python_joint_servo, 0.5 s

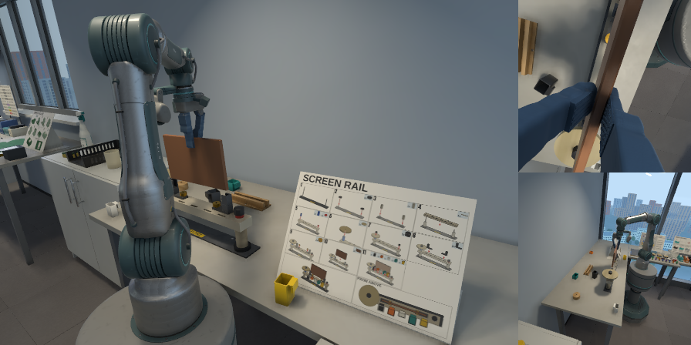R joints -53 0 101 -2 79 -51, 287 326 329, 1 -3 -100, -97 -24 0, 11. Torso joints 63. Base. Camera -145 -645 588, 54 77 -34, 80 -59 -7
arm.servo_j([-0.920, 0.006, 1.769, -0.026, 1.384, -0.891])
arm.gripper.move(0.011)
torso.move(0.063)
base.move(0.000, 0.000, 0.000)

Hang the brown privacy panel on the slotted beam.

arm.servo_j([-0.926, 0.012, 1.785, -0.025, 1.362, -0.885])
arm.gripper.move(0.000)
